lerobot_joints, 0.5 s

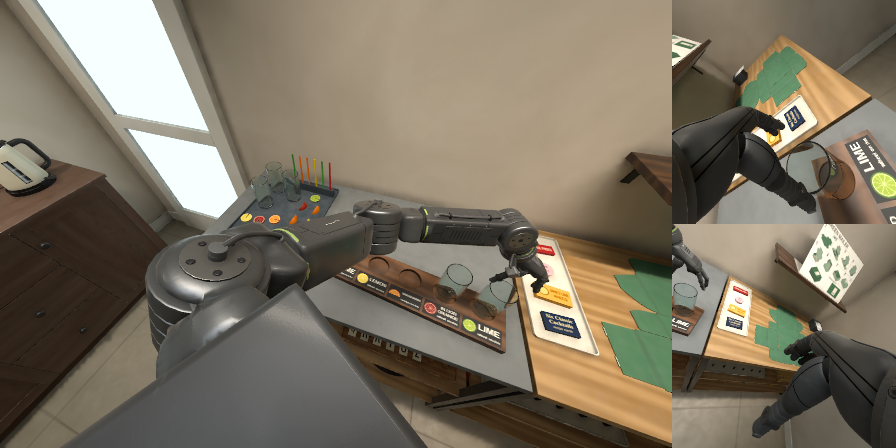R joints 35 121 -28 129 100 -48 28, 388 -391 1310, 0 0 -100, 100 0 0, 81, tips 13 -10 103, 18 89 104, 3 90 105, -11 90 102, -24 88 86. L joints 64 10 -69 56 69 -51 -14, 632 -30 1050, 0 0 -100, -60 80 0, 81, tips 13 10 103, 20 -89 104, 5 -90 105, -8 -34 55, -18 -33 50. Torso joints 917. Base. Head 50 48. Camera 104 58 1586, 43 51 -74, 76 -64 0
{"right_j1.pos": 34.9, "right_j2.pos": 121.4, "right_j3.pos": -28.1, "right_j4.pos": 129.0, "right_j5.pos": 100.1, "right_j6.pos": -48.3, "right_j7.pos": 27.7, "right_grip.pos": 100, "right_thumb_x.pos": 12.5, "right_thumb_y.pos": -10.3, "right_thumb_z.pos": 103.3, "right_index_x.pos": 17.8, "right_index_y.pos": 89.0, "right_index_z.pos": 104.3, "right_middle_x.pos": 3.3, "right_middle_y.pos": 89.6, "right_middle_z.pos": 105.3, "right_ring_x.pos": -10.5, "right_ring_y.pos": 89.9, "right_ring_z.pos": 102.2, "right_little_x.pos": -23.7, "right_little_y.pos": 87.8, "right_little_z.pos": 85.8, "left_j1.pos": 64.0, "left_j2.pos": 9.7, "left_j3.pos": -69.5, "left_j4.pos": 56.3, "left_j5.pos": 68.6, "left_j6.pos": -51.5, "left_j7.pos": -14.1, "left_grip.pos": 100, "left_thumb_x.pos": 12.9, "left_thumb_y.pos": 10.3, "left_thumb_z.pos": 103.3, "left_index_x.pos": 20.1, "left_index_y.pos": -89.1, "left_index_z.pos": 104.3, "left_middle_x.pos": 4.8, "left_middle_y.pos": -89.7, "left_middle_z.pos": 105.3, "left_ring_x.pos": -8.0, "left_ring_y.pos": -34.0, "left_ring_z.pos": 54.9, "left_little_x.pos": -18.0, "left_little_y.pos": -32.6, "left_little_z.pos": 49.8, "t1.pos": 917.5, "forward.pos": 0.0, "left.pos": 0.0, "turn_left.pos": 0.0, "pan.pos": 49.9, "tilt.pos": 48.1}

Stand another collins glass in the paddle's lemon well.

{"right_j1.pos": 34.9, "right_j2.pos": 121.4, "right_j3.pos": -28.1, "right_j4.pos": 129.1, "right_j5.pos": 100.1, "right_j6.pos": -48.2, "right_j7.pos": 27.7, "right_grip.pos": 100, "right_thumb_x.pos": 12.5, "right_thumb_y.pos": -10.3, "right_thumb_z.pos": 103.3, "right_index_x.pos": 17.8, "right_index_y.pos": 89.0, "right_index_z.pos": 104.3, "right_middle_x.pos": 3.3, "right_middle_y.pos": 89.6, "right_middle_z.pos": 105.3, "right_ring_x.pos": -10.6, "right_ring_y.pos": 89.9, "right_ring_z.pos": 102.2, "right_little_x.pos": -23.7, "right_little_y.pos": 87.8, "right_little_z.pos": 85.8, "left_j1.pos": 64.2, "left_j2.pos": 9.9, "left_j3.pos": -69.4, "left_j4.pos": 56.9, "left_j5.pos": 68.7, "left_j6.pos": -51.9, "left_j7.pos": -13.8, "left_grip.pos": 100, "left_thumb_x.pos": 12.9, "left_thumb_y.pos": 10.4, "left_thumb_z.pos": 103.6, "left_index_x.pos": 20.3, "left_index_y.pos": -88.9, "left_index_z.pos": 104.7, "left_middle_x.pos": 4.7, "left_middle_y.pos": -89.4, "left_middle_z.pos": 105.3, "left_ring_x.pos": -8.1, "left_ring_y.pos": -34.0, "left_ring_z.pos": 54.7, "left_little_x.pos": -17.8, "left_little_y.pos": -33.0, "left_little_z.pos": 49.6, "t1.pos": 917.5, "forward.pos": -0.5, "left.pos": 0.5, "turn_left.pos": 0.0, "pan.pos": 49.8, "tilt.pos": 48.1}
